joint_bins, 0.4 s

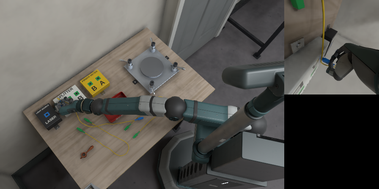R joints -93 79 38 -11 -78, 45 892 72, 55 76 -34, -81 59 0, 0, tips 17 37 106, 20 52 108, 7 44 65. Torso joints 570. Base. Camera -353 454 1199, 42 3 -91, 20 -98 6

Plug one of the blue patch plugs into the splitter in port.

128 133 123 128 128 1 128 130 126 128 126 127 128 129 127 128 128 128 128
